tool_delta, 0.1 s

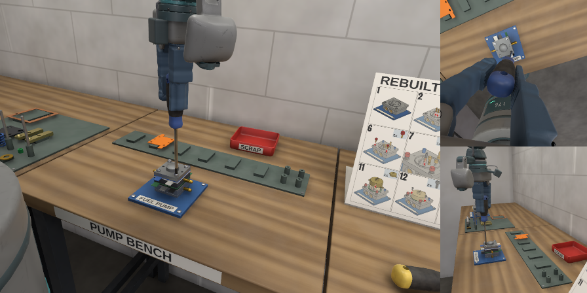R -65 157 497, -1 100 0, 52 1 -85, 31. Base. Camera 372, 3 43 90, 100 -7 0

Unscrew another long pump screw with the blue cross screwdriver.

R499499494500501514469 B500500500
